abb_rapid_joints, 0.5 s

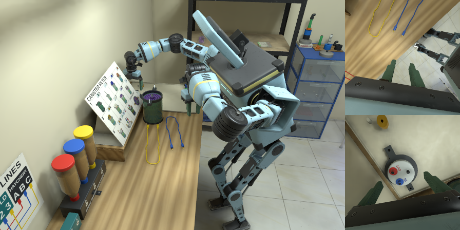R joints -45 122 52 66 -72 76 -49, 550 -541 99, 0 0 -100, -78 62 0, 110. L joints 132 32 -78 121 113 -99 10, 360 102 277, 0 0 -100, -99 -14 0, 36. Torso joints 417. Base. Camera 740 1054 977, -23 -79 -57, -96 28 0
T_ROB_R: MoveAbsJ [-45.3,121.5,52.5,66.2,-71.9,75.5,-49.3], vmax, fine, tool0;
T_ROB_R: g_MoveTo 110.0;
T_ROB_L: MoveAbsJ [132.4,32.2,-78.4,120.9,113.2,-99.5,10.4], vmax, fine, tool0;
T_ROB_L: g_MoveTo 35.8;
Set_torso [417.2];
Set_base [0.0,0.0,0.0];

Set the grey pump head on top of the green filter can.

T_ROB_R: MoveAbsJ [-47.3,122.8,52.5,63.8,-71.1,73.9,-50.5], vmax, fine, tool0;
Set_base [0.1,0.0,0.0];
